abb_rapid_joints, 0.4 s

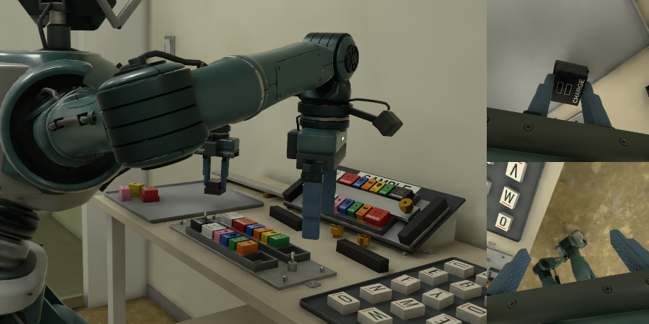R joints 127 75 -112 116 -75 99 72, 370 -345 212, 0 0 -100, -52 -86 0, 110. L joints 67 82 -71 103 -94 88 77, 393 451 72, -2 1 -100, 83 -55 -2, 36. Torso joints 320. Base. Camera 79 -1062 435, 24 95 -19, 97 -24 3
T_ROB_R: MoveAbsJ [127.3,74.9,-111.7,116.4,-75.4,98.6,72.0], vmax, fine, tool0;
T_ROB_R: g_MoveTo 110.0;
T_ROB_L: MoveAbsJ [66.8,82.1,-70.7,102.7,-93.8,88.1,76.6], vmax, fine, tool0;
T_ROB_L: g_MoveTo 35.9;
Set_torso [320.2];
Set_base [0.0,0.0,0.0];

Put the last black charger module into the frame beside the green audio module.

T_ROB_L: MoveAbsJ [74.6,73.4,-72.2,108.9,-92.8,95.3,66.0], vmax, fine, tool0;
T_ROB_L: g_MoveTo 25.9;
Set_base [-0.1,-0.2,0.0];
